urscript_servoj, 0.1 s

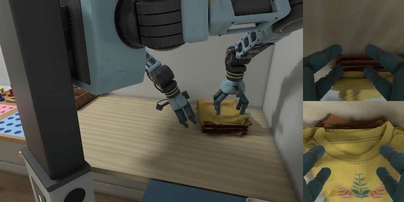R joints 100 36 -126 92 -84 51 99, 516 -170 99, 10 10 -99, -69 73 0, 74, tips 19 -46 132, 19 43 132, -19 43 132, -19 -43 133. L joints 74 18 -114 104 -145 53 153, 419 -54 46, 39 -32 -86, 72 69 8, 30, tips 18 23 131, 19 -23 131, -19 -23 131, -19 23 131. Torso joints 760. Base. Camera -249 -544 465, 63 68 -38, 73 -69 -2
servoj([1.7370, 0.6319, -2.2048, 1.6061, -1.4580, 0.8938, 1.7198]) # right
rq_move(87) # right
set_thumb([0.019, -0.046, 0.132]) # right
set_index([0.019, 0.043, 0.132]) # right
set_middle([-0.019, 0.043, 0.132]) # right
set_ring([-0.019, -0.043, 0.133]) # right
servoj([1.2988, 0.3059, -1.9910, 1.8201, -2.5281, 0.9309, 2.6723]) # left
rq_move(187) # left
set_thumb([0.018, 0.023, 0.131]) # left
set_index([0.019, -0.023, 0.131]) # left
set_middle([-0.019, -0.023, 0.131]) # left
set_ring([-0.019, 0.023, 0.131]) # left
set_torso([0.760])
set_base([0.000, 0.000, 0.0000])

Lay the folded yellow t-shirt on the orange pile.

servoj([1.7280, 0.6191, -2.2202, 1.6146, -1.4730, 0.8702, 1.7458]) # right
rq_move(67) # right
set_thumb([0.019, -0.051, 0.131]) # right
set_index([0.019, 0.051, 0.130]) # right
set_middle([-0.019, 0.051, 0.130]) # right
set_ring([-0.019, -0.051, 0.131]) # right
servoj([1.3009, 0.3065, -1.9900, 1.8229, -2.5262, 0.9327, 2.6721]) # left
set_torso([0.759])
set_base([0.000, 0.000, 0.0002])
